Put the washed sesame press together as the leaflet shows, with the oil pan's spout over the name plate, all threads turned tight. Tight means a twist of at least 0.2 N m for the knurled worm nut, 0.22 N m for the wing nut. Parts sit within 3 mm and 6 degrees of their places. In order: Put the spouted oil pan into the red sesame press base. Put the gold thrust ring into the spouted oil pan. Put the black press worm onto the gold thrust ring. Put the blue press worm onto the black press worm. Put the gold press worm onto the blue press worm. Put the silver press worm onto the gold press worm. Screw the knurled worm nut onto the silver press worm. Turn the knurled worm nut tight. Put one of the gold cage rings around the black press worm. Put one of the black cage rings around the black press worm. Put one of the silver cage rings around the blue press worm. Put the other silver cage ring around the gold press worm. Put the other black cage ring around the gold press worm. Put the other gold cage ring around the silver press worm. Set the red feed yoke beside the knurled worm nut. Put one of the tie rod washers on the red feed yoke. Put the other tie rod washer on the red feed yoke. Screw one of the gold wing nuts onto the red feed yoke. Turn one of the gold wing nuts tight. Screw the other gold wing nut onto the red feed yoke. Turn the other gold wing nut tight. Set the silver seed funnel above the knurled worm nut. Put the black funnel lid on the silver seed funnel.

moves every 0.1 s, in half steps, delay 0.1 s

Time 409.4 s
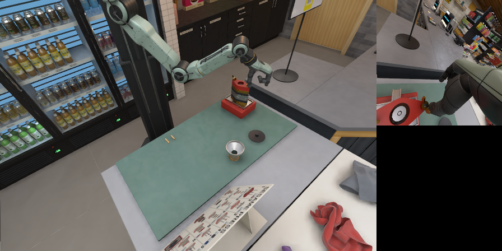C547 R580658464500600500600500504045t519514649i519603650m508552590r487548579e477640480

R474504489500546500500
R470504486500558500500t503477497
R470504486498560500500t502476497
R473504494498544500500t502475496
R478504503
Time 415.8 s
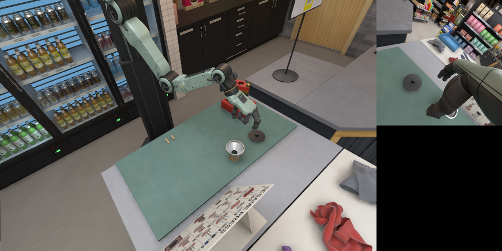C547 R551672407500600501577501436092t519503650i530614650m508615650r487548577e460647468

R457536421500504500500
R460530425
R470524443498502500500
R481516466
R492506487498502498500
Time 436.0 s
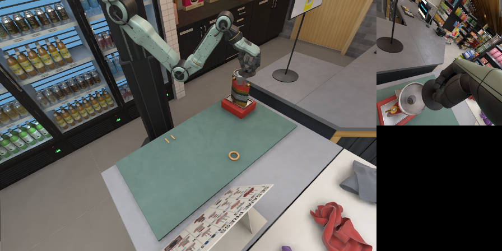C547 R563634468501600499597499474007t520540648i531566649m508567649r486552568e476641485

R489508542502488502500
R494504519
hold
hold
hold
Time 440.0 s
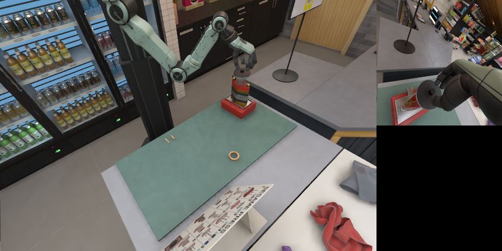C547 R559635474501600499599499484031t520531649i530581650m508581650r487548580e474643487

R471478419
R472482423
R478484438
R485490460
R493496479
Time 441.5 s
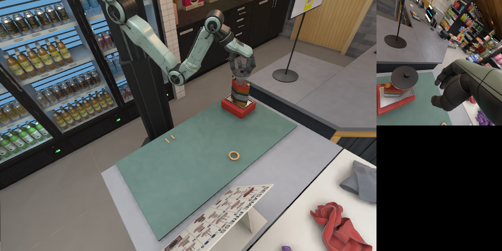C547 R551628451500600499599499484031t520531649i530581650m508581650r487548580e474640473

hold
hold
hold
hold
hold
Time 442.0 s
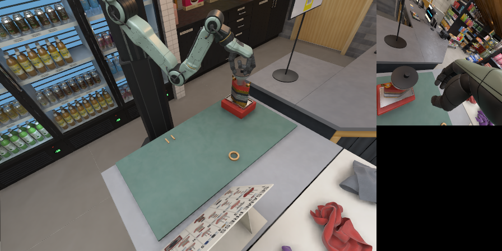C547 R551628451500600499599499484031t520531649i530581650m508581650r487548580e474640473

done
